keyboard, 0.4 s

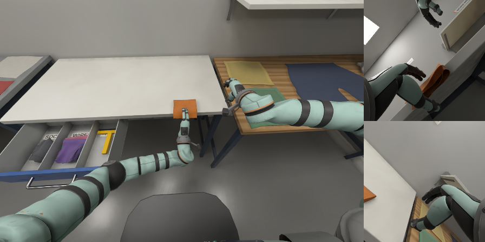R 196 359 397, -3 85 53, -5 -53 85, 52, tips 13 7 104, 17 71 105, 4 71 105. L 21 506 380, -3 31 95, 1 95 -31, 67, tips 12 1 105, 18 -79 106, 3 -79 106. Base. Head -3 45. Camera 1313, 1 82 57, 100 -1 0

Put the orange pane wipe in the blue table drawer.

R> s1 L> r2 w9 x4 thumb 1 -5 0 index 0 2 0 middle 0 1 0
